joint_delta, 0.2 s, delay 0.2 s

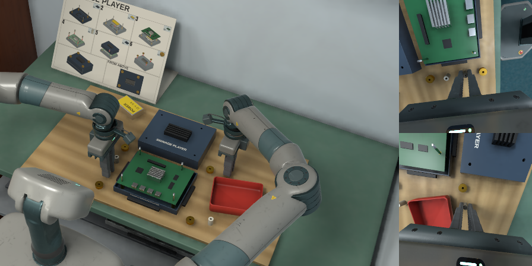R joints 104 28 -108 82 -76 81 -41, 694 -179 834, 0 0 -100, 100 2 0, 14. L joints 99 37 -96 117 -84 87 -10, 526 148 833, 0 0 -100, -100 -2 0, 14. Torso joints 542. Base. Camera -455 -482 2214, 65 23 -72, 40 -91 7

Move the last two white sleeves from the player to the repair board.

R499500499501498499501515 L499500500500499499500536 B500500500
